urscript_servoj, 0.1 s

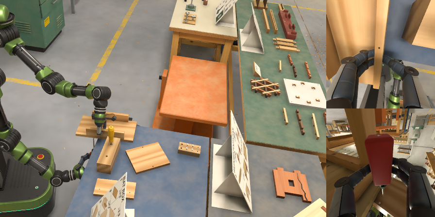R joints 21 -3 54 148 -52 117, 530 -215 593, 72 68 13, -68 73 -5, 35, tips 0 -26 143, 12 27 147, -12 26 146. L joints -39 53 57 30 -94 120, 579 -239 834, 5 11 -99, -26 -96 -12, 9, tips 0 10 142, 12 -16 146, -12 -16 147. Torso joints 438. Base. Camera 554 -1557 2108, 20 74 -64, 98 -18 9
servoj([0.3737, -0.0566, 0.9488, 2.5905, -0.9049, 2.0395]) # right
rq_move(184) # right
set_thumb([0.000, -0.026, 0.143]) # right
set_index([0.012, 0.027, 0.147]) # right
set_middle([-0.012, 0.026, 0.146]) # right
servoj([-0.6878, 0.9245, 0.9891, 0.5178, -1.6340, 2.0923]) # left
rq_move(238) # left
set_thumb([0.000, 0.010, 0.142]) # left
set_index([0.012, -0.016, 0.146]) # left
set_middle([-0.012, -0.016, 0.147]) # left
set_torso([0.438])
set_base([0.000, 0.000, 0.0000])

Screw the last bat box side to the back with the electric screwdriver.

servoj([0.3956, -0.0819, 1.0222, 2.5867, -0.8593, 2.0969]) # right
rq_move(215) # right
set_thumb([0.000, 0.007, 0.129]) # right
set_index([0.012, -0.002, 0.136]) # right
set_middle([-0.012, -0.002, 0.134]) # right
servoj([-0.6841, 0.9155, 0.9626, 0.5207, -1.6127, 2.0768]) # left
rq_move(255) # left
set_thumb([0.000, -0.019, 0.125]) # left
set_index([0.012, 0.013, 0.132]) # left
set_middle([-0.012, 0.014, 0.133]) # left
set_torso([0.437])
set_base([0.000, 0.000, -0.0002])
